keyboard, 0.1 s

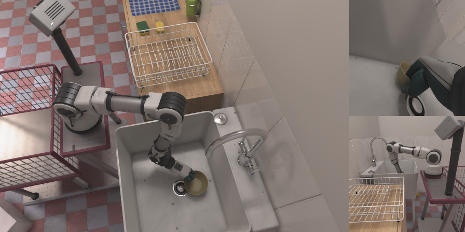R 91 1284 321, 32 93 -17, 82 -36 -44, 16, tips 16 32 123, 20 65 125, 5 60 125, -13 60 121. Camera 1327, 1 88 47, 100 -1 0

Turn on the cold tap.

> a3 r13 w1 z12 thumb 0 -3 0 middle 0 3 0 ring 0 4 0
